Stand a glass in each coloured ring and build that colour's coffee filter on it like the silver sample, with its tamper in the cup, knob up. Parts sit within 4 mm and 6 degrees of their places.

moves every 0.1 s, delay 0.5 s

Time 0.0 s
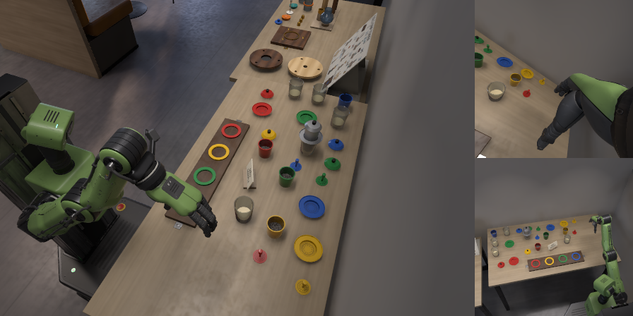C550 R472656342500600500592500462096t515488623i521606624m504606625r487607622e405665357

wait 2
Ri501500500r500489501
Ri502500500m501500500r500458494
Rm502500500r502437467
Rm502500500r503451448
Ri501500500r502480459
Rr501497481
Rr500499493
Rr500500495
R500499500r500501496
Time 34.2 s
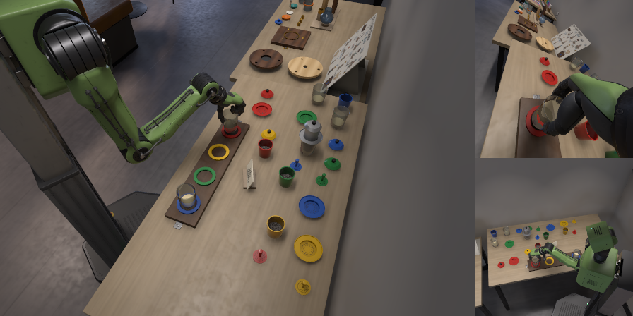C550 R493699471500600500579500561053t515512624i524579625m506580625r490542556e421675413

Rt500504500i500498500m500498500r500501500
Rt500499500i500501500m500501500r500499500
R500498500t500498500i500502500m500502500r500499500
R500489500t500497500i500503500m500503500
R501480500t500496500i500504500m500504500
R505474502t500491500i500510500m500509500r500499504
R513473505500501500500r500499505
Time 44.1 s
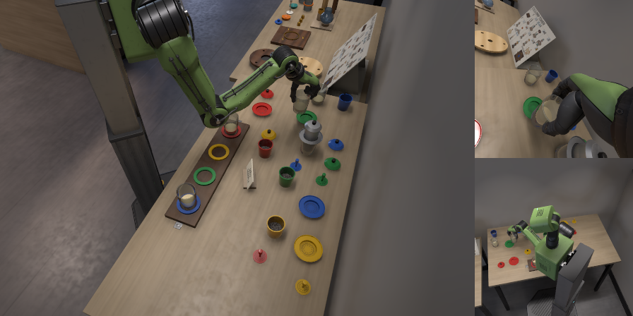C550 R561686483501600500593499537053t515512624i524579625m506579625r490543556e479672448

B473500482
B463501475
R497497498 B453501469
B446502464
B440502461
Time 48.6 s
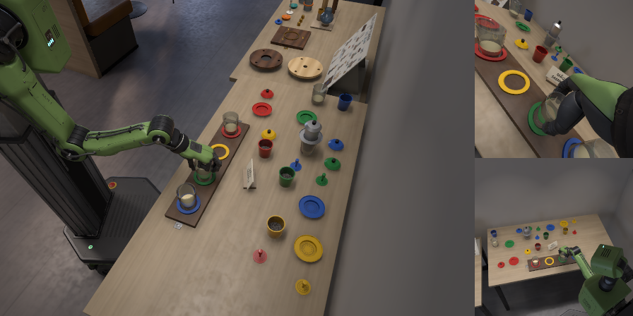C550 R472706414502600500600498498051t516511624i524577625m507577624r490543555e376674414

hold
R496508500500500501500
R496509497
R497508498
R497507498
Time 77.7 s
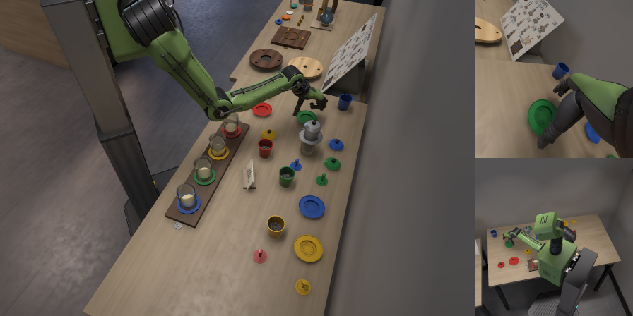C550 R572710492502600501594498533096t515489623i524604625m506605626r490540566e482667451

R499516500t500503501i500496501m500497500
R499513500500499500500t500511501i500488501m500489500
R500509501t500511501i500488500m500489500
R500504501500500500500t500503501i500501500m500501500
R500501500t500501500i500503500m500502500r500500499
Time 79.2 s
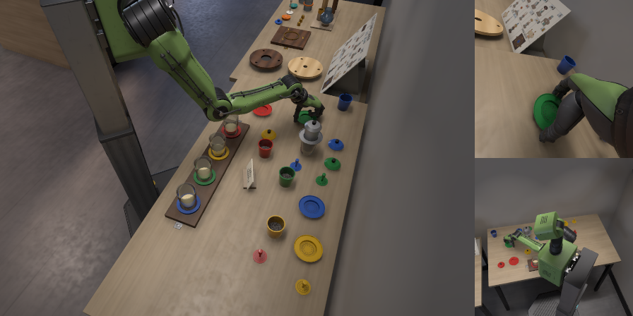C550 R571719492502600501594498534083t515497624i524596625m506594625r490540566e482668451

Rt500502500r500500498
hold
R500498500
R499491500
R498482500
R491474498
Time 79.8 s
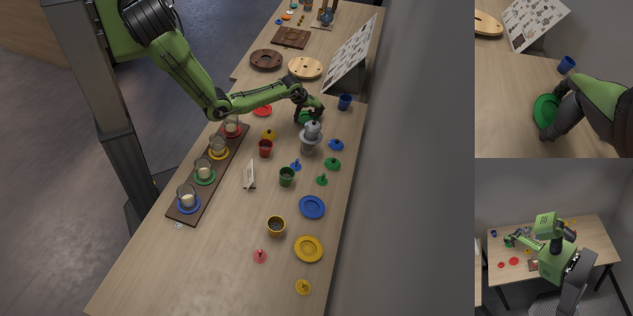C550 R571719492502600501594498534081t515499624i524594625m506594625r490540564e482668451

R483470496
R472473493500499500500
R463477491500498500500
R458480490
R456481490500498501500
R456482491500497501500
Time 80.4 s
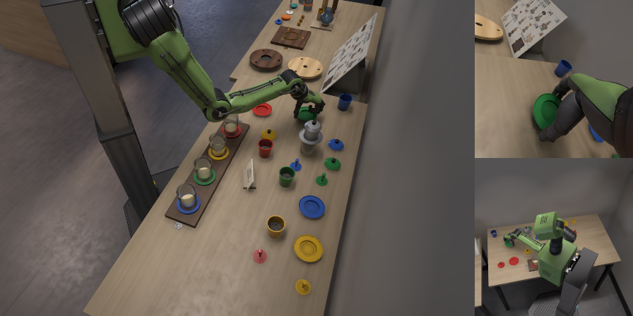C550 R570712492502600501594498534081t515498624i524594625m506594625r490540563e480668451

R457482491500497501500
R459483491500497501500
R462485491500497501500
R470488493
R479492496500498500500
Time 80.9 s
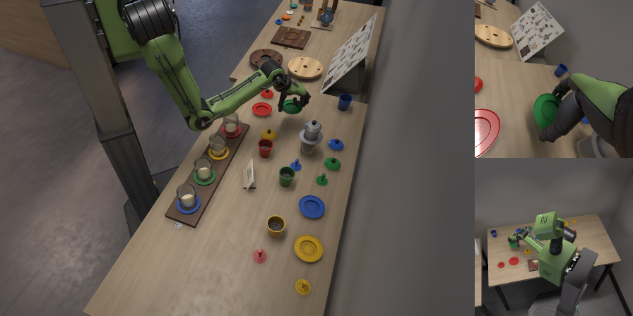C550 R551699487503600501593497536081t515498624i524594625m506594625r490540563e465674445

R490496499
R497499500
R500500500500500501500
hold
hold
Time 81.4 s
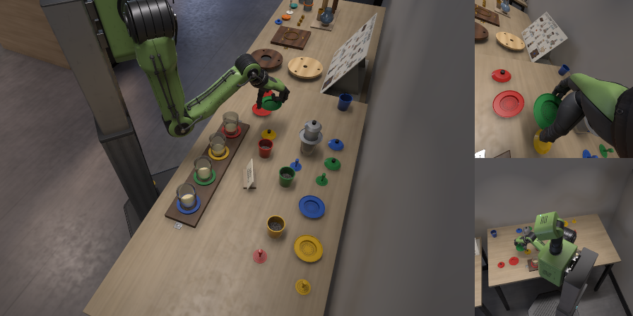C550 R530690481502600501591498540081t515498624i524594625m506594625r490540563e450676441

B499500499
B495500492
B487500480
B477501468
B468501460
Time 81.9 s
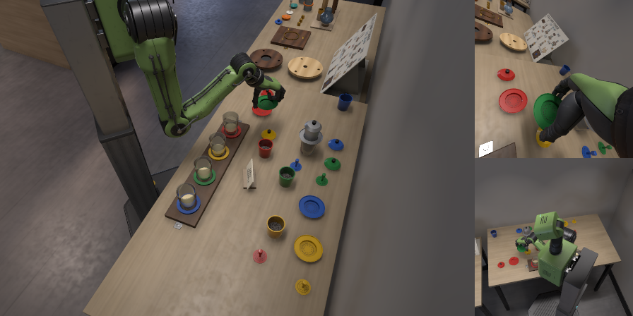C550 R527689481502600501591498542081t515498624i524594625m506594625r490540563e448676441

B462501454
R498499500 B457501445
R500500500 B454501437
B454501434
B455501433
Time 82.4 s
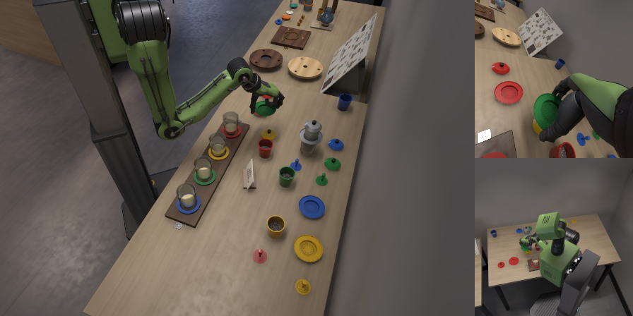C550 R524690470501600500594498534081t515498624i524594625m506594625r490540563e440676436

R500499500500500500500 B458501437
B464501444
B471500454
B479500467
B488499481
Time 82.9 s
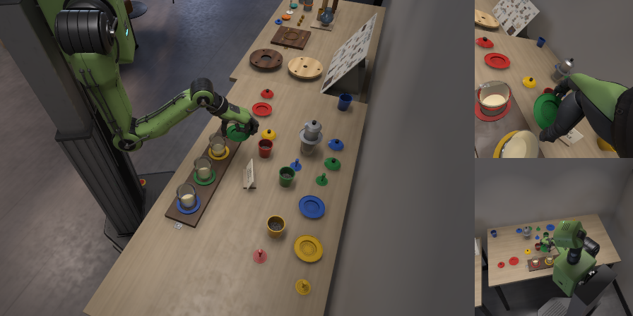C550 R497689438502600500599498511081t515498624i524594625m506594625r490540563e409676424

R502501501
hold
hold
hold
hold
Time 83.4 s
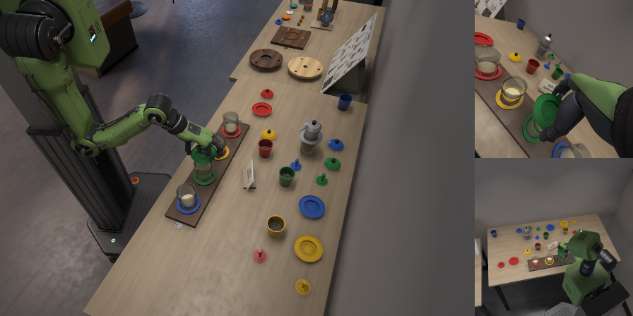C550 R471689416502600500600498492081t515498624i524594625m506594625r490540563e383676420

hold
hold
hold
R501502500 B500500500
R502503499
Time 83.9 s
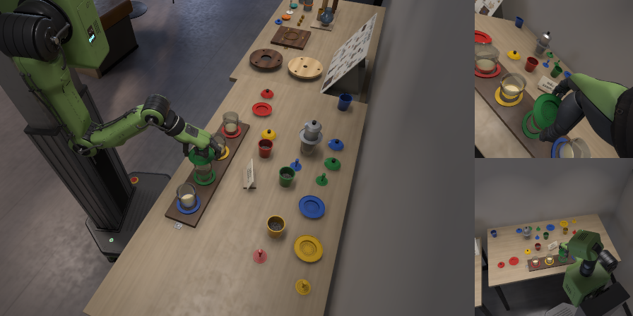C550 R471689416502600500600498491081t515498624i524594625m506594625r490540563e381676420

hold
R501501500
hold
hold
R500507500
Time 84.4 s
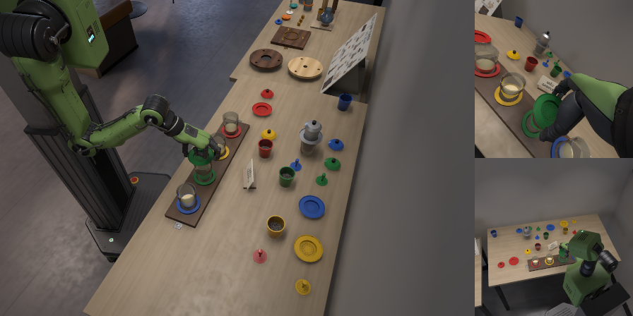C550 R470690415502600500600498491081t515498624i524594625m506594625r490540563e381676420

R500514499
R500515499
R500512500t500502500
R500508500t500501500m500499500
Rt500499500i500501500m500501500
